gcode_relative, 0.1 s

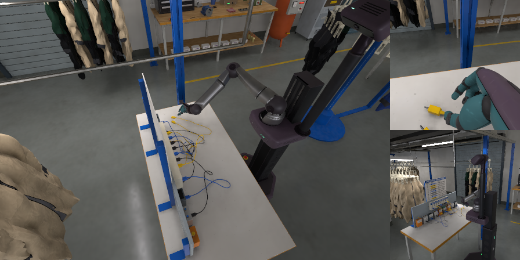R 536 -417 69, 55 -26 -79, -44 -90 -1, 12, tips 15 28 124, 15 66 125, 6 43 74, -10 40 66, -22 39 59. Base. Camera 792 602 1087, -23 -61 -76, -94 34 1

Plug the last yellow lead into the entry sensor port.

G91 G1 X4.9 Y-2.0 Z-5.5 A0.0 B0.0 C0.0 S16.4
M100 (thumb) -0.1 -1.5 0.0
M100 (index) 0.1 1.7 0.1
